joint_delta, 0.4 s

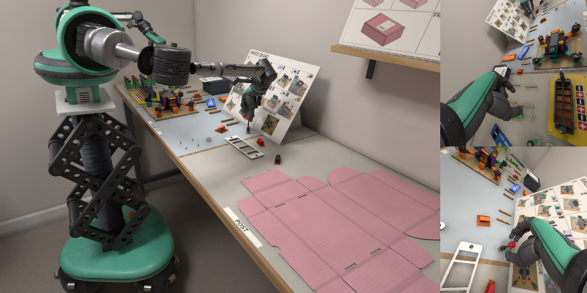R joints 80 64 -86 75 123 -67 -76, 515 -331 75, 1 1 -100, 24 97 1, 30, tips 15 24 124, 23 69 125, 7 69 125, -10 40 66, -22 39 59. L joints 72 102 -67 118 117 -58 -41, 384 353 185, 0 0 -100, -64 77 -1, 21, tips 15 -22 125, 15 -72 125, 6 -44 75, -10 -40 66, -21 -39 60. Torso joints 293. Base. Camera -60 -1201 494, 41 78 -47, 89 -46 -1

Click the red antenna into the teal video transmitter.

R500500500500500500500490t500505500i500494500m500496500r500500500l500500500 L500500500500500500500499t500500500i500500500m499500501r500500501l500500500 B500500500
